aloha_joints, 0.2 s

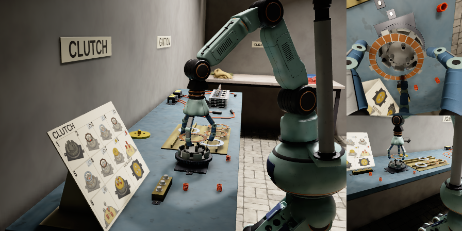R joints -31 14 110 -5 49 -97, 363 222 102, -2 0 -100, -65 76 1, 114, tips 0 -83 145, 48 28 146, -49 28 146. Torso joints 249. Base. Camera 290 1419 476, 13 -96 -24, -99 -14 3
[-0.535, 0.251, 1.921, -0.093, 0.855, -1.691, 0.80, 0.000, -0.083, 0.145, 0.048, 0.028, 0.146, -0.049, 0.028, 0.146, 0.249, 0.000, 0.000, 0.000]

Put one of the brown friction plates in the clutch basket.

[-0.545, 0.272, 1.929, -0.087, 0.825, -1.684, 0.70, 0.000, -0.080, 0.146, 0.045, 0.026, 0.146, -0.045, 0.026, 0.146, 0.249, 0.000, 0.000, 0.000]
